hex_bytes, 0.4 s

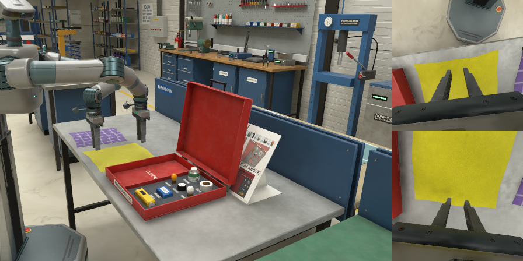R -279 619 1746, 0 100 0, -53 0 85, 37. L -484 618 1616, 0 100 0, -53 0 85, 34. Base. Camera 1513, 1 31 95, 100 -2 0

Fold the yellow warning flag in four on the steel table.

7FC805A497FB7EB7EBB687ED7FBA47800800800BC2800800800
